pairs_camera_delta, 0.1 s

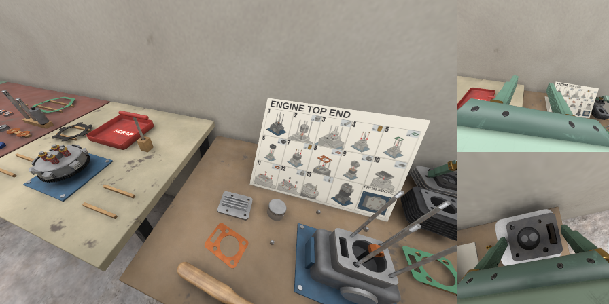R 710 83 529, 15 41 90, 94 22 -26, 110. L -238 -216 182, 40 -39 83, 91 27 -31, 60. Base. Head 0 41. Camera 495, 0 -75 -66

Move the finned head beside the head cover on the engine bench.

R: position x=+1 y=+2 z=+2 | L: position x=+0 y=+0 z=+0 | base forward=+0 left=+0 turn_left=+0.0
